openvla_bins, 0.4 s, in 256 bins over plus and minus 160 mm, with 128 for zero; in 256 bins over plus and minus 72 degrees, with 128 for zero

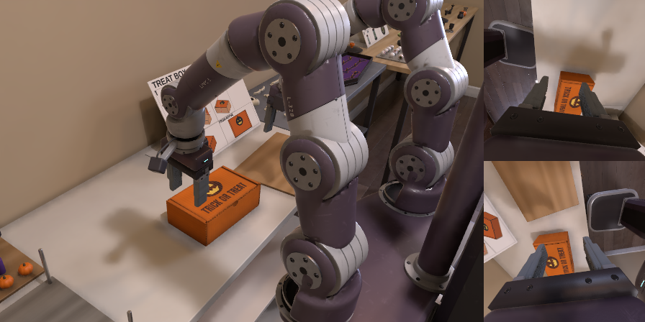R 102 -74 1086, -16 84 51, 77 43 -47, 70. L -111 62 853, -6 77 64, -78 -43 45, 60. Base. Camera 1526, 4 -84 -53

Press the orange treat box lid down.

done
